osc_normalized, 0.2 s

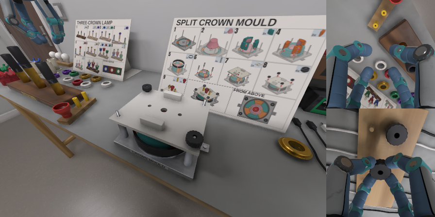R 64 -796 53, -1 0 -100, -55 83 1, 21, tips 0 -18 123, 17 0 123, 0 17 123, -17 0 123. L 507 308 218, 0 -1 -100, -95 32 0, 35, tips 0 24 123, 24 0 123, 0 -24 123, -24 0 123. Base. Head 0 38. Camera 162 0 251, 79 0 -62, 0 -100 0

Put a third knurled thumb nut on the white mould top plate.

[0.195, 0.101, 0.157, 0.001, 0.001, 0.080, 0.89, 0.000, 0.000, 0.000, 0.000, 0.000, 0.000, 0.000, 0.000, 0.000, 0.000, 0.000, 0.000, 0.000, 0.000, 0.000, 0.000, 0.000, 0.000, 0.45, 0.000, 0.000, 0.000, 0.000, 0.000, 0.000, 0.000, 0.000, 0.000, 0.000, 0.000, 0.000, 0.000, 0.000, 0.000, 0.000, 0.000]
